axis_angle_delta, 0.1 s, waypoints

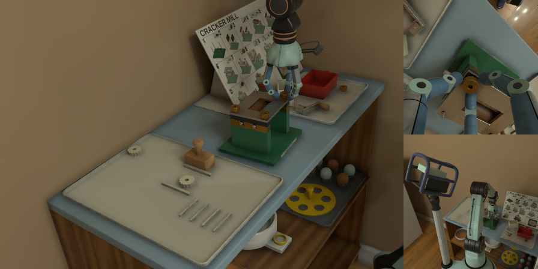R 407 -114 141, 0 0 -100, 23 97 0, 28, tips 0 -22 147, 19 11 147, -19 11 146. Base. Camera 303 1030 713, 25 -82 -52, -97 -24 -9

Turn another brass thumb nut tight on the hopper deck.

position: 0.1 0.0 0.0; rotation: 0.01 -0.01 1.00 37.3; gripper: 2.7; thumb: 0.0 0.1 0.0; index: -0.1 0.0 0.0; middle: 0.0 0.0 0.0
base: 0.0 0.0 0.0
